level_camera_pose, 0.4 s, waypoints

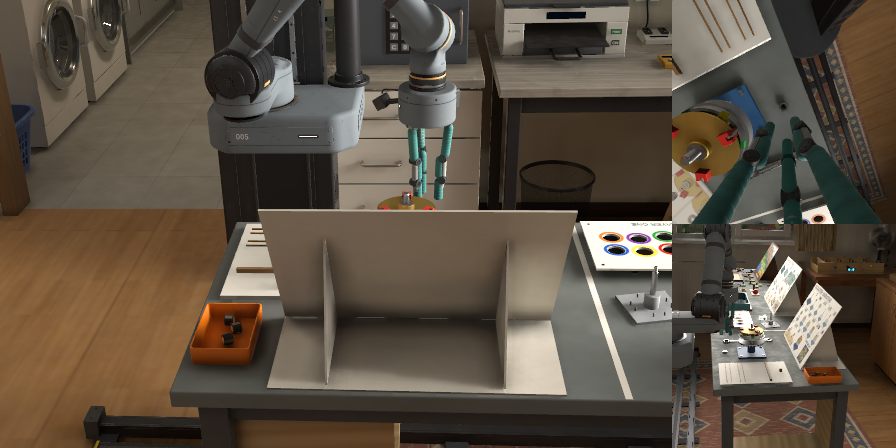R 138 698 1528, -1 100 0, -24 0 97, 29. Base. Camera 1593, -2 45 90, 100 4 0
R535675632499600500476500597029 B500500500

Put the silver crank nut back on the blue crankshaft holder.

R535684633500600500473500596029
